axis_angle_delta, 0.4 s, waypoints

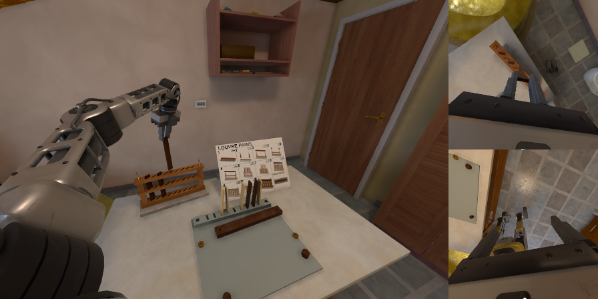R 320 -220 411, 0 0 -100, 0 -100 0, 110. L 430 656 357, -7 34 -94, 98 18 0, 24. Base. Head 39 25. Camera 112 58 583, 70 57 -42, 63 -78 0

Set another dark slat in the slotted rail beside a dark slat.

right position: 0.0 0.0 0.0
left position: 0.2 -0.4 -11.1; rotation: 0.77 0.51 -0.38 0.5; gripper: 1.7
base: 0.0 0.0 0.0
